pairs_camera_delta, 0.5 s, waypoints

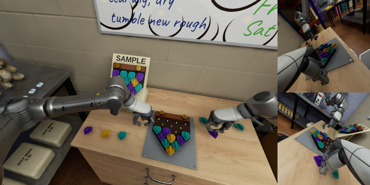R 349 180 638, -6 75 66, -97 -21 15, 0, tips 18 41 122, 20 60 123, 7 47 74, -11 43 66. L 18 153 648, 0 76 65, -100 -4 5, 5, tips 17 -36 122, 19 -66 124, 7 -47 75, -11 -44 71. Base. Camera 637, 0 -72 -69

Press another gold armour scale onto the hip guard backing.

R: position x=-110 y=-16 z=+0 rotation rx=-0.2 ry=-0.1 rz=+0.0 thumb thumb_x=+3 thumb_y=+23 thumb_z=-11 index index_x=+4 index_y=-21 index_z=-14 middle middle_x=+0 middle_y=+0 middle_z=-6 ring ring_x=+0 ring_y=+1 ring_z=-5 | L: position x=-125 y=+4 z=-2 rotation rx=+0.3 ry=-3.9 rz=-6.2 grip=-1 thumb thumb_x=+0 thumb_y=+0 thumb_z=+0 index index_x=+0 index_y=+1 index_z=-1 middle middle_x=+0 middle_y=+0 middle_z=+3 ring ring_x=+0 ring_y=+0 ring_z=+0 | base forward=+0 left=+0 turn_left=+0.0
